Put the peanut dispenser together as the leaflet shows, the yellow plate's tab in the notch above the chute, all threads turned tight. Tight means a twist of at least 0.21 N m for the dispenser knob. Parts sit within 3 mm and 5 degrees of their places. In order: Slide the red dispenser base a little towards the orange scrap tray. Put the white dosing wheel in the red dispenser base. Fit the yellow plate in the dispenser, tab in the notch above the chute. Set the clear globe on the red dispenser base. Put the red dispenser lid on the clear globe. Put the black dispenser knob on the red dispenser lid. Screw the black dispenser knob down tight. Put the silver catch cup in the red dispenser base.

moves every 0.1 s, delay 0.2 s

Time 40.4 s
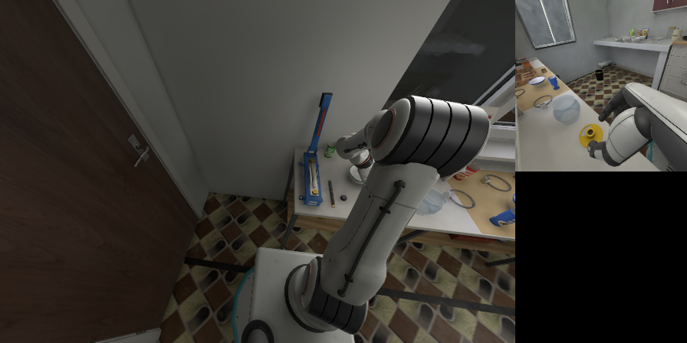C552 R638660357559576526541500409030t521531677i522602678m509562606r486557594l470555585e553544298

R516530493500508501500
R517531493500508500500
R518532493500508500500
R518531493500508501500
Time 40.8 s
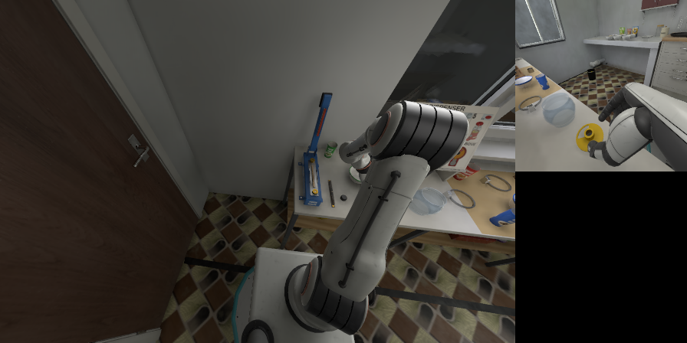C552 R644672354561577520531500405030t521531677i522602678m509562606r486557594l470555585e559550305

R517531493500508501500
R517530493501508500500
R517528495501506500500
R516524497500504500500
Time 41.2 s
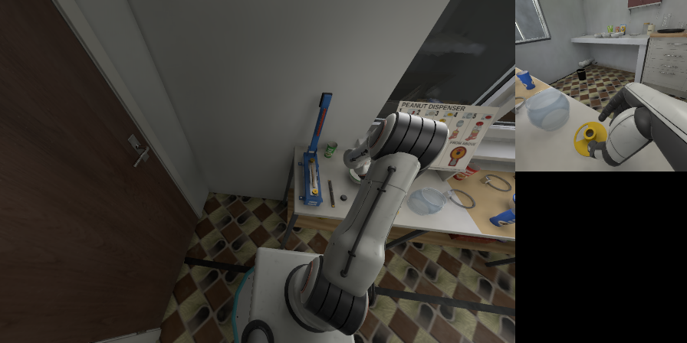C552 R651685351562578512520499402030t521531677i522602678m509562606r486557594l470555585e568561314

R513518499
R511514500
R507508500
R503504500
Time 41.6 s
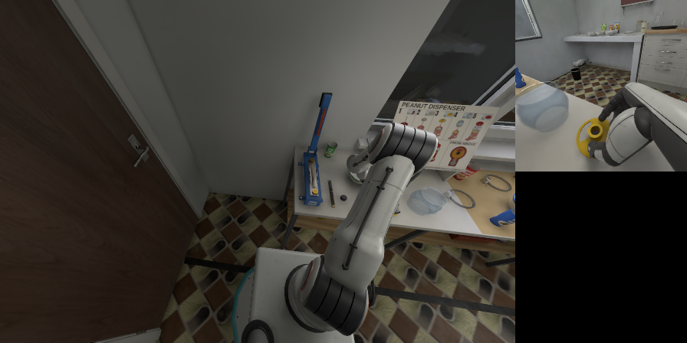C552 R658696349563578508513499401030t521531677i522602678m509562606r486557594l470555585e575571319

hold
hold
Rt499499500
hold
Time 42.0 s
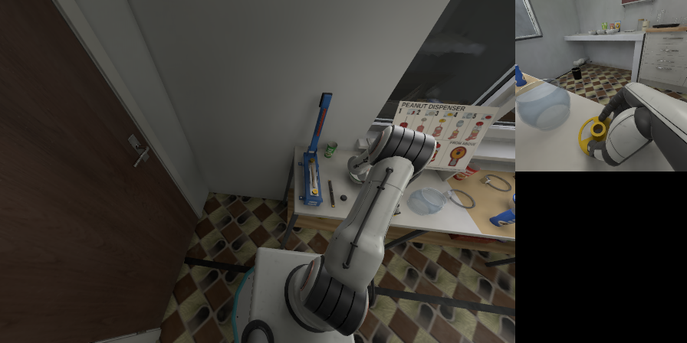C552 R661699350563577509514500401029t522531677i522602678m509562606r486557594l470555585e576573320

hold
R500501499
Rt499502500i500496499
R499501498t499504500i500493499
R499501498
Rt499504500i500496500
Rt498504500i499497500
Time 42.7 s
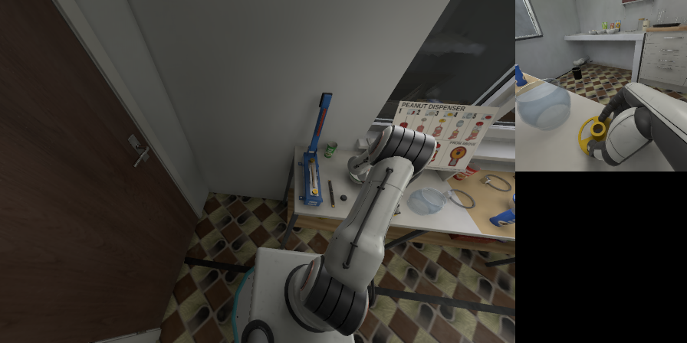C552 R661699350563577509514500401027t523532677i522599678m509562606r486557594l470555585e576573320

Rt498504500i500502500
Rt498505500
Rt498505500
Rt498505500
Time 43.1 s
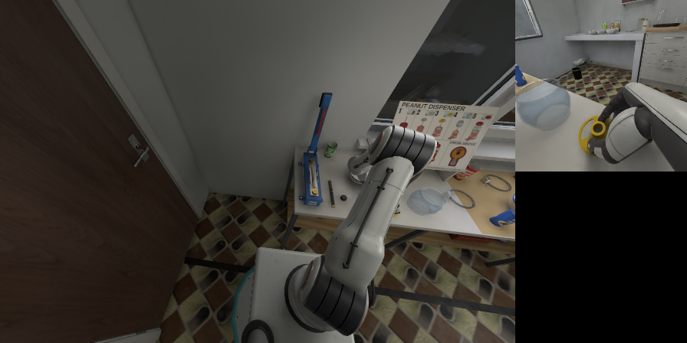C552 R661699350563577509514500401022t523536677i521596678m509562606r486557594l470555585e576573320

Rt498505499i500501500
Rt498505499
hold
Ri499501500
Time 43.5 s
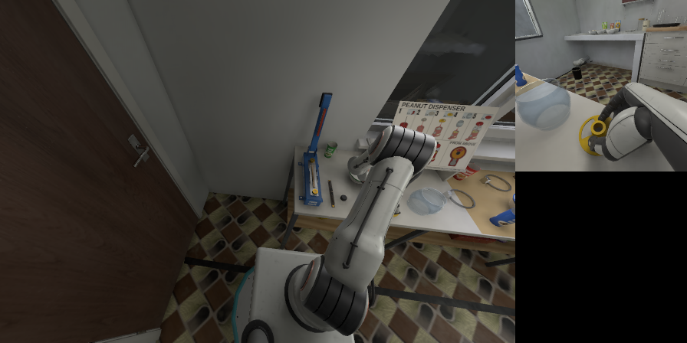C552 R661699350563577509514500401019t524541677i522599678m509562606r486557594l470555585e576573320

hold
Rt498502500
Ri500501500
hold
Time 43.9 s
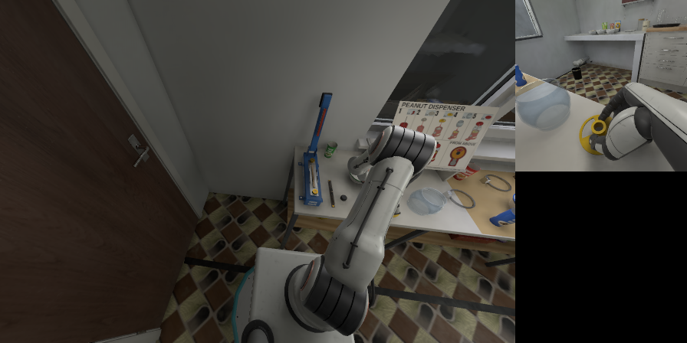C552 R661699350563577509514500401016t523544676i521600678m509562606r486557594l470555585e576573320

Rt498502500
Rt498502500
Rt498502500
Rt498503500i500501500
hold
Rt498503500
Rt498503500
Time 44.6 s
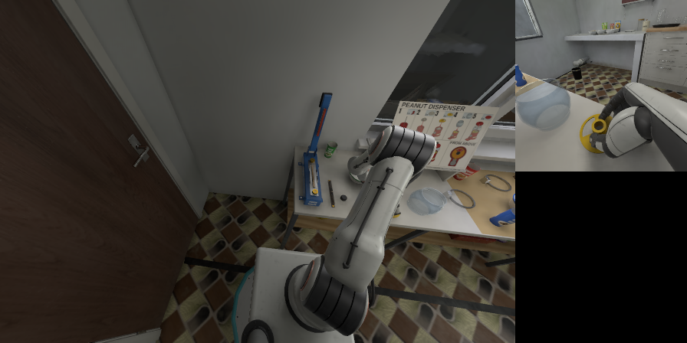C552 R661699350563577509514500401014t524547677i522602678m509562606r486557594l470555585e576573320

Rt498503500
Rt498504500i499500500
Rt498500500i500499500
Rt498504498i501493499m500500498r500500498l500500499
Rt498508496i501488498m500499495r500500496l501500496
Rt499512496i502486498r500500496
Rt499512496i501487498m500500495r500500496l501501496
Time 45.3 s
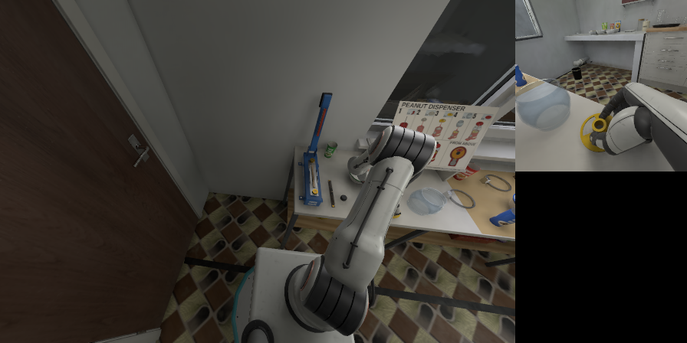C552 R661699350563577509514500401012t524550677i522604678m509562605r486557594l470555584e576573320

R499499499i501488498m500500495r500500496l501501496
R499496499r500501496
R499489499t500510497i501490498m500500496r500501496l500501497
R500482499t500506499i501495499m500500496r500501496l500501497
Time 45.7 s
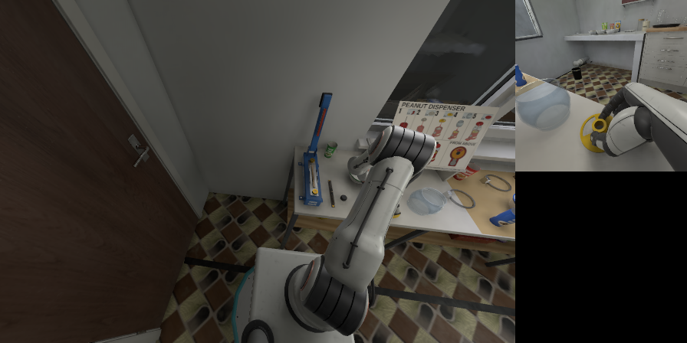C552 R661699350563577508514500401010t523551676i522602678m509562598r486557588l470556579e576573320

R500478499t500504499i501496499m500500496r500501496l500501497
R500476499m500501497l500501498
R499481500m500502498r499502498l500501499
R499488499i500495500r499502499
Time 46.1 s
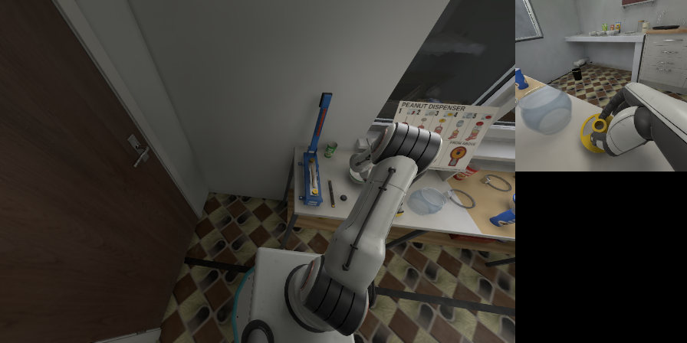C552 R661693349563578509514500401011t523550676i522602678m509562593r486558583l470557575e575569317

R500493499r499502499
R500497499
Rr500501500
Rt501506499
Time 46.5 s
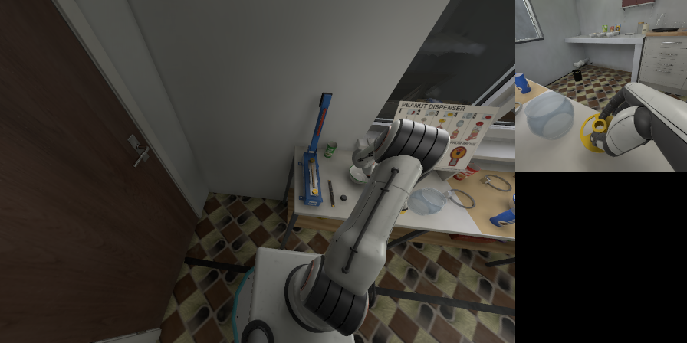C552 R661687350562578509514500401012t523550676i521603678m509564591r486560581l469558574e574566315

R499499499
R498497499501498500500
R495495500503495501500
R492492500505491502500
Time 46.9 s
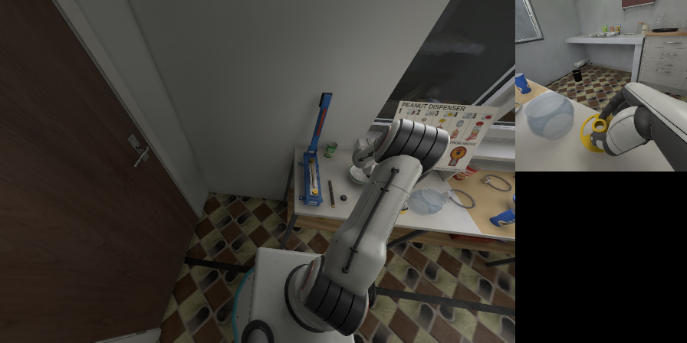C552 R661687350563578508514500401012t523550677i521603678m509564591r486560581l469558574e574566315

R490490501506488502500t500506498i500494499
R487489503507486502500t501507498i501492499m500500499r500501499l500500499
R486488506507485502500t501509497i501491498l500501499
R485488508508486503500t500510497i501489498m500500498r500501498
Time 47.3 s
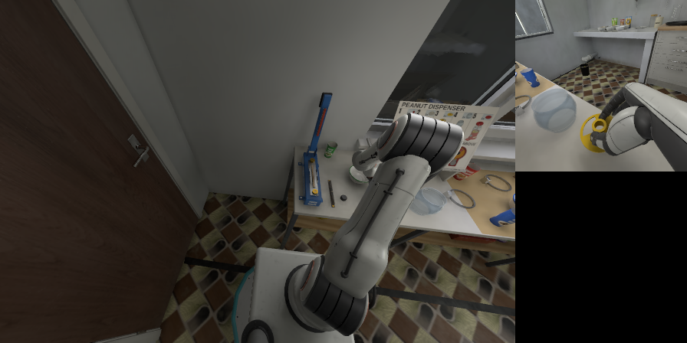C552 R659685351560578518523505403011t523550677i521603678m509564591r486560581l469558574e570558310

R484488509508485503500t500511497i501488498
R483487509508485503500t501513496i502487498
R482486510508485504500
R481485511508486504500
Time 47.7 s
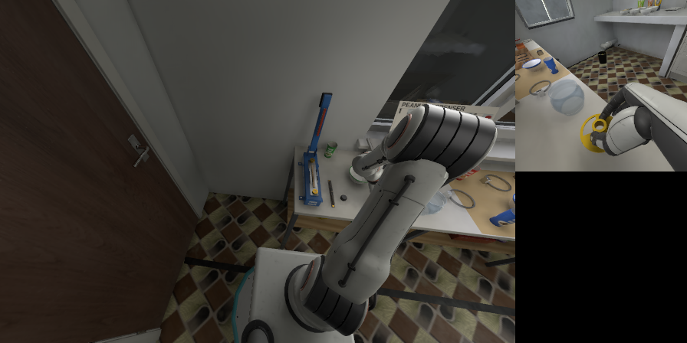C552 R651679356550576542546518413011t524551677i521602678m509564589r486561580l469559573e564548300

R481484512508485503500t500513496
R480483512507485503500
R479482512507485504500
R479480512508485504500
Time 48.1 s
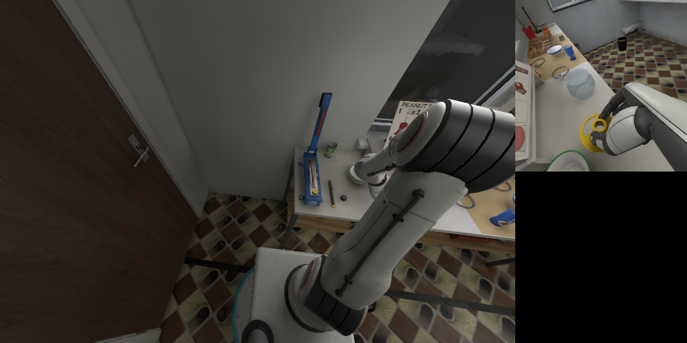C552 R642673362535572560563530428011t524551676i522602678m509564589r486561580l469559573e558541290

R479479510507485503500
R480478507505484501500
R483477504503484500500
R486474501502483498500
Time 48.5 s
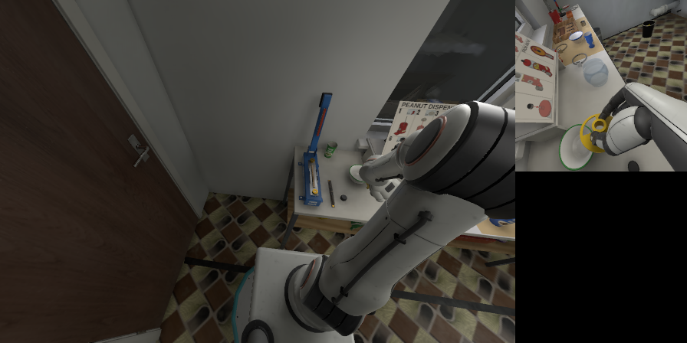C552 R633666368518567572574539445011t524551676i522602678m509564589r486561580l469559573e552536279

R490472498501484496500
R494473497500485495500
R497474499500486494500t500509497i501491498l501500499
R499480500501489495500t500507498i501493499
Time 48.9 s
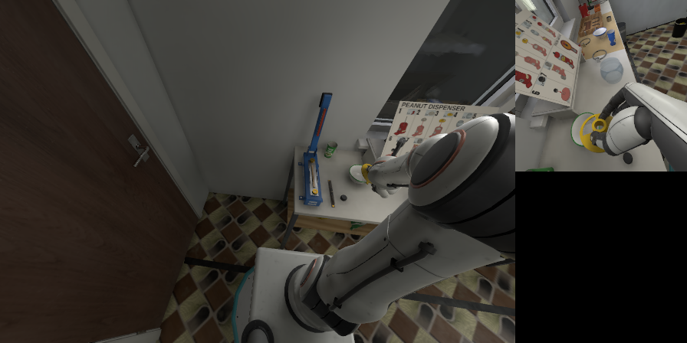C552 R625655370502564577586539466011t524551676i522602678m509564589r486561580l469559573e546533268

R500486500501493497500t500505499i500495499l501500500
Rt500507498i500493499
R500496500t500506498i500495499m500500501r499500501l500500501
Rm500500502
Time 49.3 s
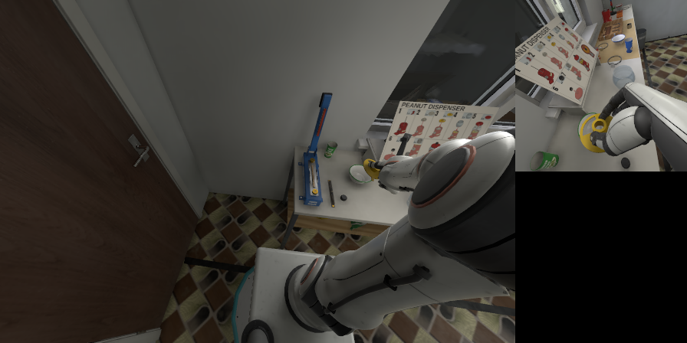C552 R623646369493564576593532482011t524550677i522602678m509564589r486561579l469559572e542532263

Rr500499501l501499501
Rl501499501
hold
R500500500
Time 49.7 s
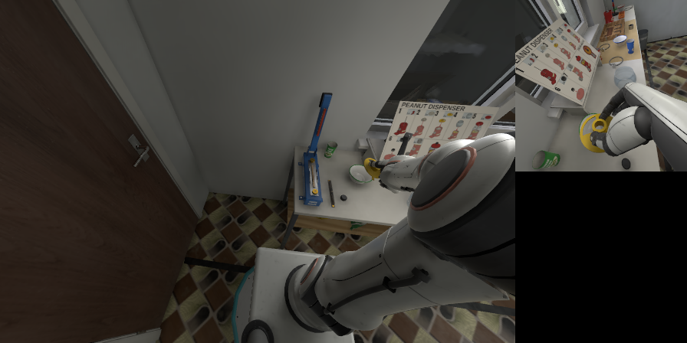C552 R623645370492564576593531484011t524550676i521602678m509564591r486560581l469558574e542532262

R500500501
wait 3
B500499500
B500495500
B500489500
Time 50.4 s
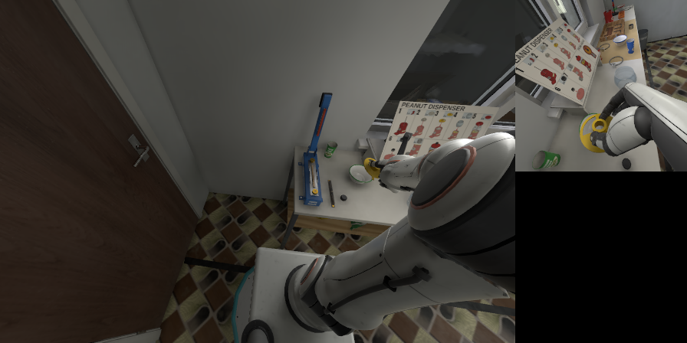C552 R623645370492564576593532483011t524550676i521602678m509564591r486560581l469558574e542532263

R501500499 B500482500
B500477500
B500472500
B500467500
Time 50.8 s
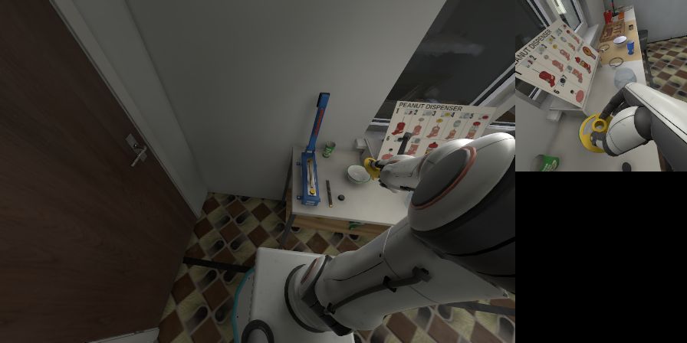C552 R624645370492564576593531483011t524550676i521602678m509564591r486560581l469558574e542532263

B500461499
B499456499
B499452500
B500447500
